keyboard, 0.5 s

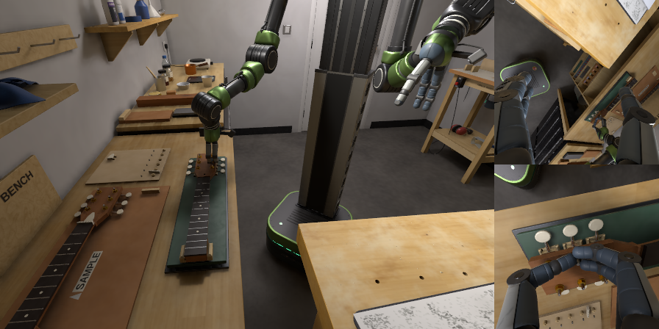R -136 507 783, -1 99 -15, -1 -15 -99, 0, tips 0 -9 129, 12 4 128, -12 11 132. L 398 208 573, -24 96 -17, -78 -29 -56, 126, tips 0 75 145, 12 -74 147, -12 -74 147. Base. Camera 557, -1 56 83, 100 2 0

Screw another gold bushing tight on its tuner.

R> a2 s2 e25 thumb 0 -6 3 middle 0 8 4
